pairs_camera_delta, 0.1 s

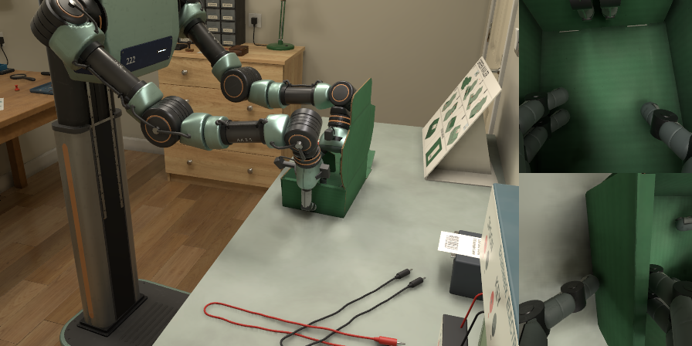R 131 67 1251, 17 66 73, 36 -74 58, 21, tips 0 -15 143, 12 23 147, -12 24 147. L 178 29 1358, -20 98 -8, -87 -14 47, 69, tips 0 43 146, 12 -43 146, -12 -43 147. Base. Camera 601, 0 -91 -41

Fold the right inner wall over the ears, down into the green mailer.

R: position x=+4 y=+2 z=+2 rotation rx=-7.9 ry=-1.4 rz=+3.0 grip=+2 thumb thumb_x=+0 thumb_y=-6 thumb_z=+2 index index_x=+0 index_y=-3 index_z=-1 middle middle_x=+0 middle_y=-4 middle_z=+0 | L: position x=+0 y=+17 z=+8 rotation rx=+0.3 ry=-0.4 rz=+0.4 grip=-1 thumb thumb_x=+0 thumb_y=-4 thumb_z=+1 index index_x=+0 index_y=+0 index_z=+0 middle middle_x=+0 middle_y=-8 middle_z=+2 | base forward=+0 left=+0 turn_left=+0.0
